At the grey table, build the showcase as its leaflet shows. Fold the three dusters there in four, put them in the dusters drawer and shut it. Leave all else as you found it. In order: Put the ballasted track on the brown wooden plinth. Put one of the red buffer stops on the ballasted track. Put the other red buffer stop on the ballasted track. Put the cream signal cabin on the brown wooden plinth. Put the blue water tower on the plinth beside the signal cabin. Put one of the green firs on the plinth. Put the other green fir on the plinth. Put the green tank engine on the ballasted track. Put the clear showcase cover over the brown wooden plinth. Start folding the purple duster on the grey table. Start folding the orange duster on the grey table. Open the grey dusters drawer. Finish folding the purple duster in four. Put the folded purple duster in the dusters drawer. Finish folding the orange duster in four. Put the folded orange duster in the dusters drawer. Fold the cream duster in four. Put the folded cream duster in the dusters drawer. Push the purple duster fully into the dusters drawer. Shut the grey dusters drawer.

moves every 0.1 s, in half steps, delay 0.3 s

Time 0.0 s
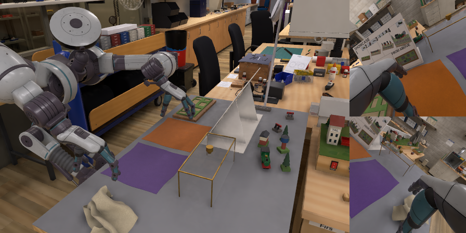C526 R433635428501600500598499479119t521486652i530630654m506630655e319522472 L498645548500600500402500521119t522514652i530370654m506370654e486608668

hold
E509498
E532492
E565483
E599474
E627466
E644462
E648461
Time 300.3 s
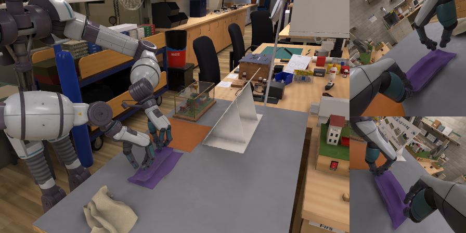C526 R465648453501600499599499516013t521541653i531575654m506574654e341563397 L479659499500600500425500566000t522453654i531437655m505442653e455586631

R501498497
hold
hold
hold
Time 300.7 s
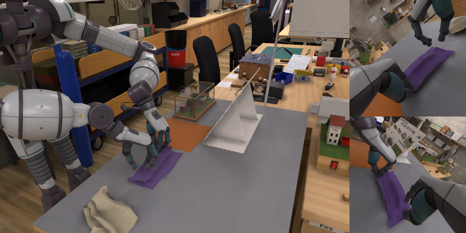C526 R466647452500600500597500523027t521534653i530582654m506582654e342561397 L478660500500600500425500566000t522453654i531437655m505442653e454587632

Lt501483494i499512495m501501499
Rt501500501 Lt500494497i499497500m500492501
Lt499506499i499489500m500483502
Lt499510500i499487500m500487500
Lt500512501i500484500m500486500
Lt500506500i500493499m500493500
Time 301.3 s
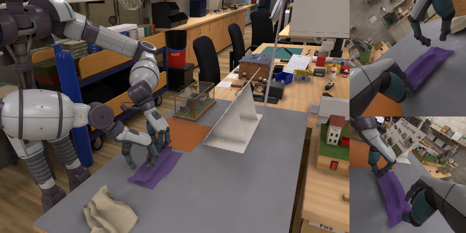C526 R466647452500600500597500523030t521533653i530583655m506583654e342561397 L478660500500600500425500566000t522451653i530434656m506438653e454587632

Lt500502500m500496501
Li500502500
L500498500t500503500i500498500m500497500
L500492500t500501500i500500501m500499500
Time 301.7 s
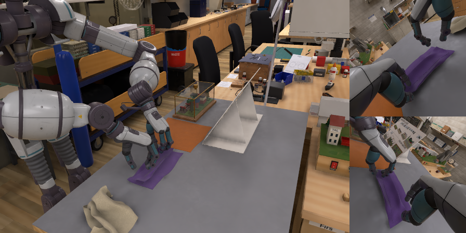C526 R466647452500600500597500523030t522533653i530583655m506583654e342561397 L478660500500600500425500566021t521462653i530421654m506422654e454587632

L500482500t500504500i500497500m500496500
L500472500t500504500i500496500m500496500
L500474500
hold
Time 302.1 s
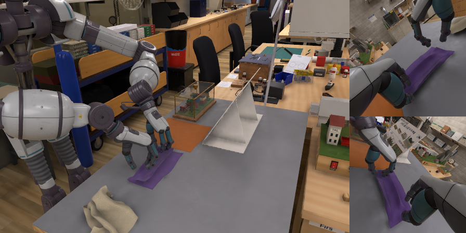C526 R466647452500600500597500523030t522533653i530583655m506583654e342561397 L478658500500600500425501566026t521465653i530419655m506419654e454586632

hold
hold
L500498500498502501500
R502500499500496500500 L503492496498508501500t500501500m500499500
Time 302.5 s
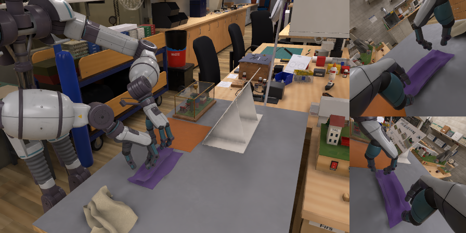C526 R466647452500600500597500523030t522533653i530583655m506583654e342561397 L478655500500600500425500566031t521468653i530416655m506416654e455585632

R504500498500490500500t500499500 L507486497500514500500i500499500
R505500497500484500500 L512480492500522500500t500503500i500497500m500497500e514468502
R506502495500480500500i500501500m500501500 L514476491501530502500t500502500i500498500m500499500
R509504496500478500500 L515476490501534502500t500503500i500497500m500497500
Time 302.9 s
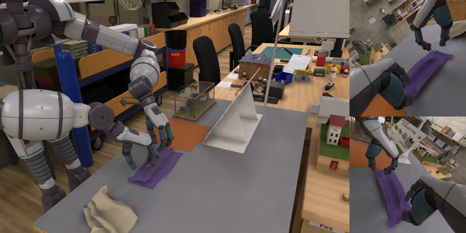C526 R466647452500600500597500526030t522533653i530583655m506583654e342560397 L479654499500600499428501570032t521468653i530416655m506415654e455584633

R511502495500476500500t500499500i500501500m500501500 L515480490501538502500
R509502496501476502500i500501500 L517486490500538500500
R509502496500474500500t500499500i500501500m500501500 L519490489498538501500
R509504496500474500500e516500506 L515498489499538503500
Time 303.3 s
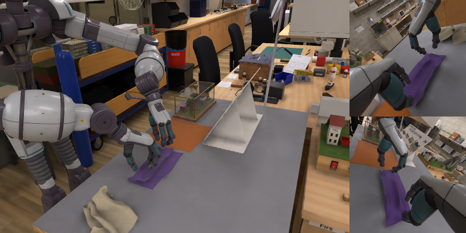C526 R468647451500600500591500541032t521532654i530584655m506584654e344559397 L481650497500600500446500584038t521471653i530413655m506412654e458576633

R509504496500474500500t500499500i500501500m500501500 L517500490501538502500
R511502495500476500500 L517502490500538500500e513476481
R509502496501476502500t500499500i500501500m500501500 L517502490498538501500
R508504494501474502500t500499500 L517502490498538501500
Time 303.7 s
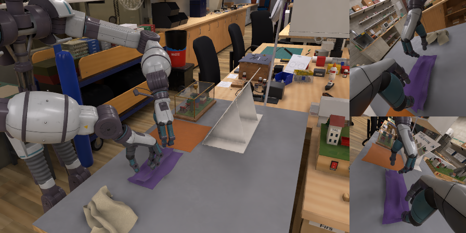C526 R470648450500600500581500559034t521531653i530585655m506585654e348560399 L485649495500600501474499597039t521472653i530412655m506412654e461571631

R511500495500474500500t500499500i500501500m500501500 L515502490500538500500
R511502495500474500500t500499500m500501500 L515500490500538500500
R509502496500476500500t500499500i500501500m500501500 L515500490500538500500
R509504496500476500500t500499500i500501500m500501500 L517502490500538500500
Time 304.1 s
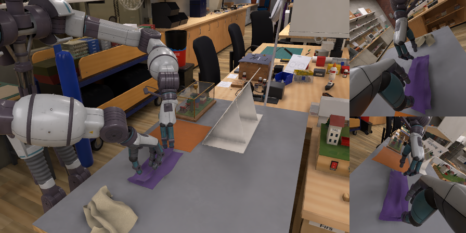C526 R471648449500600500571500571035t521530653i530586655m506586654e351563401 L488649493500600500498500600039t521472653i530412655m506412654e463569626

R509502496500476500500t500498500m500501500 L515504490500540500500e503508456
R509502496500476500500i500501500 L515502490500538500500
R509502496500478500500 L515498490500534500500
R507504497498482501500 L510502493500526500500
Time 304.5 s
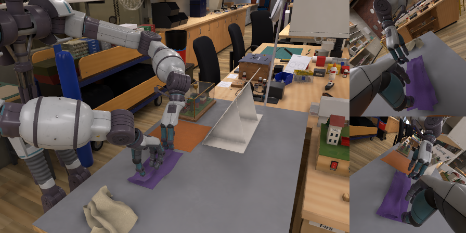C526 R473649448500600500557500582038t521529653i530587655m506587654e355566404 L491649491500600500525500597039t521472653i530412655m506412654e463572618

R505502497498488501500 L509502496500518500500
R503498501500494500500e512494506 L503500496502510499500
Re505494502 L502498499502504499500
hold
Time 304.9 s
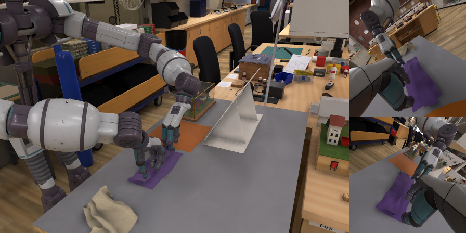C526 R475649448500600500545500589039t521528653i530588655m506588654e359568406 L494649489499600499544501590039t521472653i530412655m506412654e463573611

hold
hold
hold
R501500497
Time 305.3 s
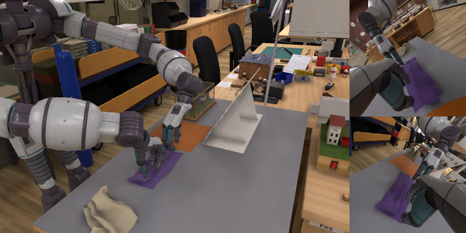C526 R475649448500600500545500589039t521528653i530588655m506588654e360567407 L494649489500600500545500589039t521472653i530412655m506412654e463573610

R501500497 L503502501
hold
hold
hold
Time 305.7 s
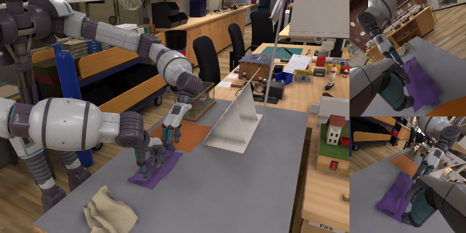C526 R475649447500600500545500589039t521528653i530588655m506588654e360567407 L494649489500600500545500589039t521472653i530412655m506412654e463573610

R503506501 L502506499
R505512502 L506512499
R508520503 L508520498
R512524503498498501500 L513524498
R514526502 L514528498
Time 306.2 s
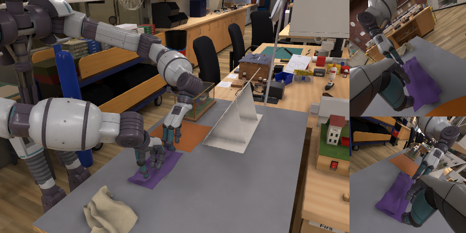C526 R475650447500600500545500589039t521528653i530588655m506588654e361567407 L495650489500600500545500589039t521472653i530412655m506412654e463574609

R512528503 L514530498
R507528501 L511532499
R504528503 L506528499e499508494
R501522502500500500500 L502524499e500504496
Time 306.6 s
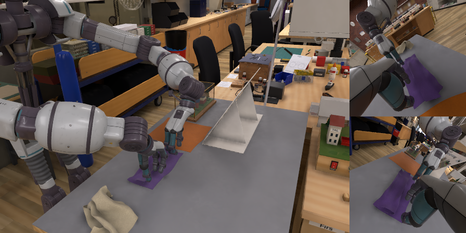C526 R478656448500600499544501590039t521528653i530588655m506588654e364570410 L498656489499600500545500589039t521472653i530412655m506412654e462577606

R500518500 L500518500e499504498
L500508500e497504499
hold
hold
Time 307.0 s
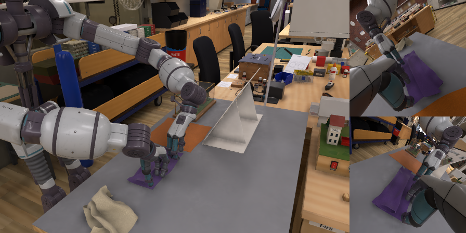C526 R478660448499600499544501590039t521528653i530588655m506588654e365573411 L498661489499600500545500589039t521472653i530412655m506412654e462578604

hold
hold
hold
L500502500
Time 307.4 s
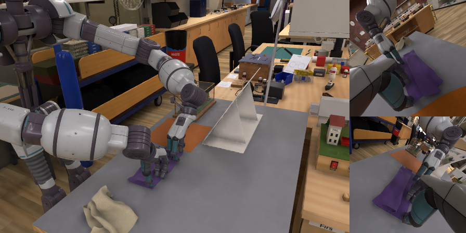C526 R478661448500600499544501590039t521528653i530588655m506588654e365573412 L498662489500600500545500589039t521472653i530412655m506412654e462579604

R498502501 L498502501
hold
hold
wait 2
R500504500 L500504500
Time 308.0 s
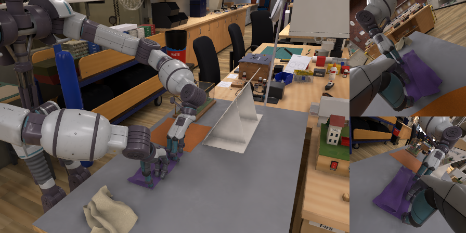C526 R478661448500600499544501590039t521528653i530588655m506588654e365573411 L498662489500600500545500589039t521472653i530412655m506412654e462579605

R500508500 L500508500
L500512500
R500508500m500501500 L500512500
L500512500
hold
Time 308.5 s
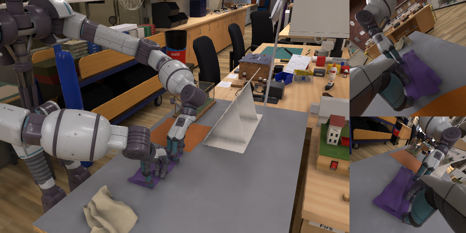C526 R478661448500600500544500590039t521528653i530587654m506588654e365574412 L498663489500600500545500589039t521472653i530412655m506412654e461579604

R502510499i501502501 L500510500t501500500
L500508500i500499500
R501508497m500501501 Lt501500501
R499508498 L502506499m501499501
Ri500503500
Rm501500500
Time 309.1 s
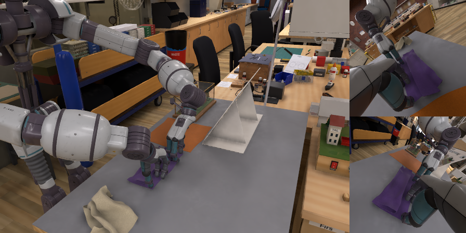C526 R478661448500600500545500590040t521528653i530587655m506589655e365574412 L498663489500600500545500589039t521472653i530412654m506412654e461579604

Ri500503501 Lt501501500m500498501
L501506502
Rt500502500i500501501m500498500 Lt501497500i500501500m500501500
R503508501t500506500i500497500m499495500 L499506498t500494500i500505500m500505500
R504506503i500494500 L498506496
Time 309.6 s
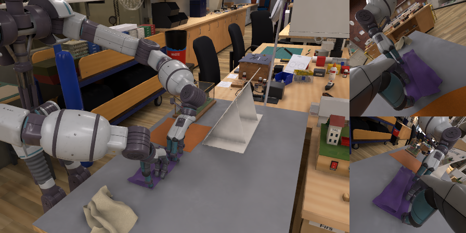C526 R478661448500600500545500590039t521528653i530587654m506588654e365574412 L498662489500600500545500589040t521472654i530412654m506412654e461579604

R502506504t500505500m500495500 L497506495t500493499i500505500m500505500
R504508503t500505500i500495500m500495500 L497506495t500493499i500505500m499505500
R504508503i500494500m500495500 L497506493i500505500m499505500
R502508504t500505500i500494500m500495500 L497506493t500496500i500505500m500505500
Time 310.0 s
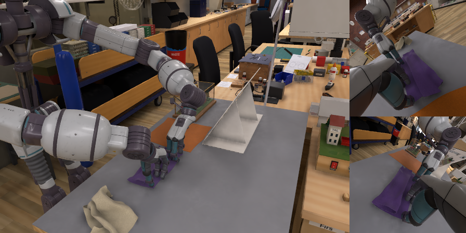C526 R479661449500600500544500590030t521533653i530584655m506584655e365574412 L498662489500600500545500589033t521470654i530416654m506416655e461579604

R501508502t500505500i500494500m500495500 L497508495t500496500i500505500m500505500
R502510504t500505500i500493500m500494500 L497508495t500496500i500505500m500505500
R502510504t500505500i500493500m500494500 L497508495t500494500i500505500m500505500
R501510502t500505499i500492499m500494499 L497510495t500494500i500506500m500505500
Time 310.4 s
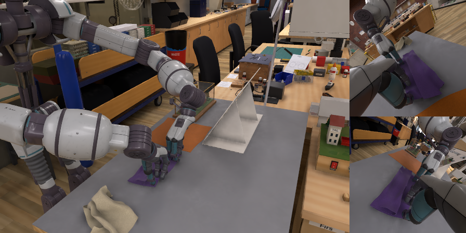C526 R479661450500600500544500590019t521539654i530578655m506578655e366574412 L497662487500600500545500589022t521465653i530422655m506422655e461579603

R501510502t500505499i500497499m500494499 L497510495t500494500i500506500m500506500
R503510501t500505500m500494499 L497510495t500493499i500507499m500506499
R503510501m500494499 L497510495t500492499i500508499m500506499
R503510501t500504500m500494500 L497508495t500493499i500507499m500506499
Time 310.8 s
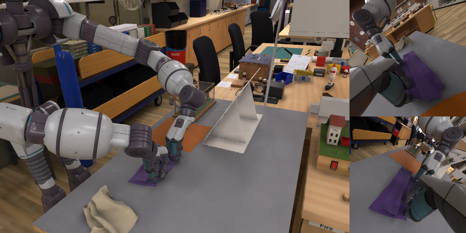C526 R480661451500600500544500590008t521544653i530572655m506572655e366574413 L497662486500600500545500589014t521461654i530427655m506427655e461580602

Rt500505500m500499500 Lt500493500i500507500m500506500
Rt500506499 Lt501495500i500507499m500506500
R499508498 Lt501494500m500501500
Rt500506499 L503510501t500493499
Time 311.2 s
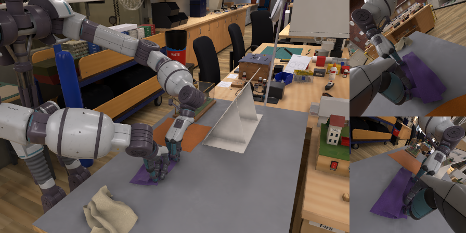C526 R480661452500600500544500590001t521548653i530571654m505568655e367574413 L496662485500600500545500589002t521455654i530434655m506432655e461580602

Rt500505500 Lt501491497i500508497m501504498
Lt502484495i499512496m501507498
Rt501505498i500495499m500496499 Lt502479492i499516494m501509496
Rt502512495i500490497m501494497
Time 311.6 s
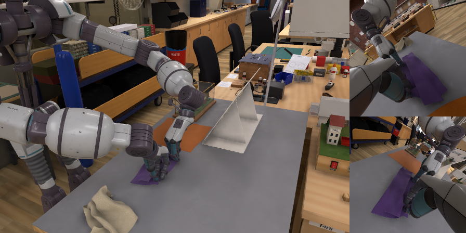C526 R480661452500600500544500590000t521552653i530572655m505569655e367574413 L496662485500600500545500589000t521454654i530436655m506434655e461580602

Rt503517493i500487496m501492497
Lm500501500
hold
hold
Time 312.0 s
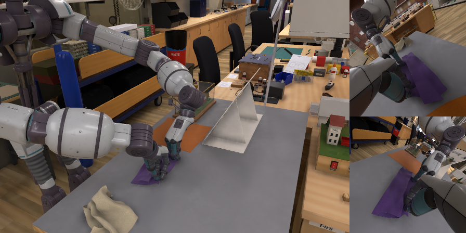C526 R480661452500600500544500590000t521555652i530570655m506565653e367574413 L496662486500600500545500589000t521452654i532437655m507441652e461580602

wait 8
R499504498 L500502500
R499498498 L500496500
R497488499 L498486501
R496478500500500500500 L498474501
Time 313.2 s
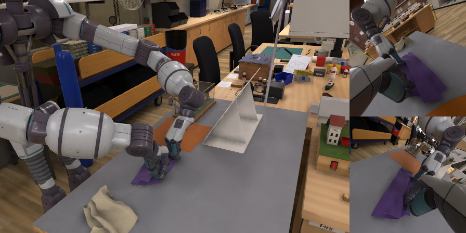C526 R480661452500600500544500590000t521557652i531570655m506563653e367574413 L496662486500600500545500589000t521452653i532437655m506441652e461580602

R496472500 L497468504
R496472500 L495468504
R496474500 L497472504500498500500
R496478500 L498474501
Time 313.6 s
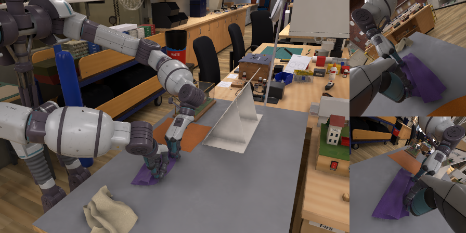C526 R480658452500600500545500590000t522558651i531568654m506564653e365572411 L496659486500600500545500589000t520452653i532437655m506441652e462578604

R496482502t502511495 L498480501
R496488502 L496486502
R500494500
R500498500
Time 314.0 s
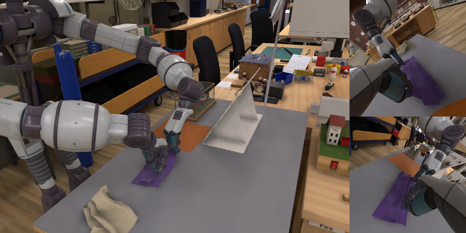C526 R479651452500600499545501590000t521558651i531569654m506564653e364570410 L496652486500600500544500590000t520452653i532437655m506441652e463575606

Rt501505498i499495498m500499500
Rt500497501i499500500m499502501
Rt500496500i500501500
Rt500497500
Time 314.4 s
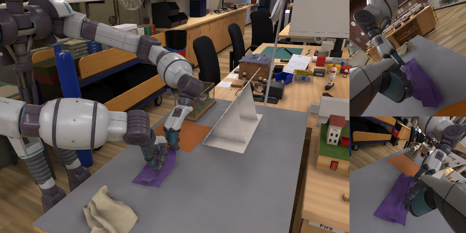C526 R479650452500600500544501590000t521557651i531569654m506564653e364570409 L496651486500600500544500590000t520452653i532437655m506441652e463575607

R500504500
Re502496499
Rt501503499i500498499m500499499 Le502494499
Rt501509497i499493498m500497499
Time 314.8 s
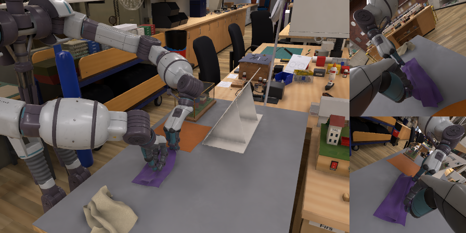C526 R479650452500600500544500590000t521554651i531570655m505565654e364570410 L496651486500600500544500590000t520452653i532437655m506441652e463575607

R498502501t502514495i499490497m501495498 L500500500
Rt501507498i499495498m501498499
Rt501499501i500501500m501501500
Rt500498500m500501500
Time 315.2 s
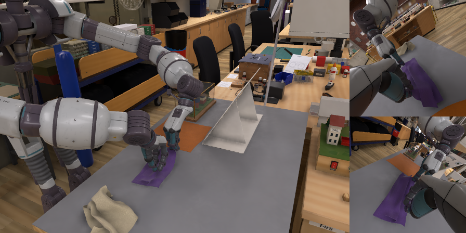C526 R479650452500600500544500590000t521556651i530569654m505565654e364569410 L496651486500600500544500590000t520452653i532437655m506441652e463574607

Rt500498500
hold
Rt500496501i500502500m500503500
Rt500485502i500510501m500512501
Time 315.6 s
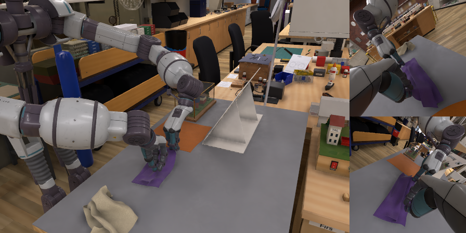C526 R479651452500600500544500590000t521554651i530570654m506565654e364569409 L495651486500600500544500590000t520452653i532437655m506441652e463574607

Rt500475502i500517501m500517501
Rt500477501i500516501m500513500
Rt500486500i500510500m500512500
hold
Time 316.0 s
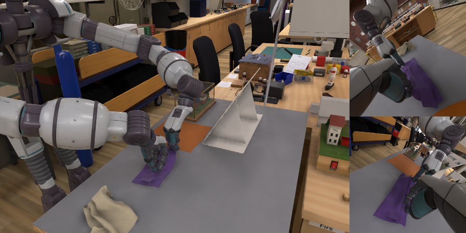C526 R479651452500600500544500590016t521541653i530579655m506576655e364569409 L495651486500600500544500590000t520452653i532437655m506441652e463574607

Rt501499500i499501499
Rm500502500
hold
hold
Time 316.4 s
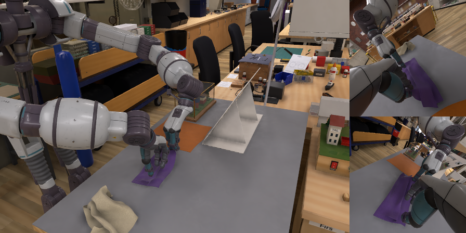C526 R479651452500600500544500590040t521527653i530588655m506588655e364569410 L495651486500600500544500590000t520452653i532437655m506441652e463574607

hold
R504504500
R509506500502502499500
R514508502
R517510503
R518514505
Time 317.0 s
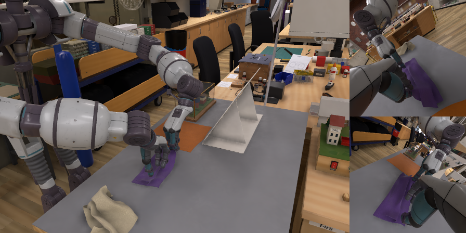C526 R480652452500600500545500589040t521527653i529589654m506588655e365570410 L495651486500600500544500590000t520452653i532437655m506441652e463574606

R515520504
R512524503
R510524502
R507524501
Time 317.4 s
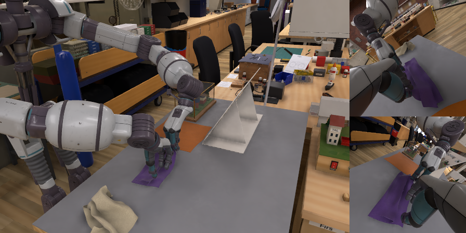C526 R483654453500600501545500589040t521527653i529589654m506588655e368572413 L495651486500600500544500590000t520452653i532437655m506441652e463574606

R503522501
R501518502
R500512500
R500508500
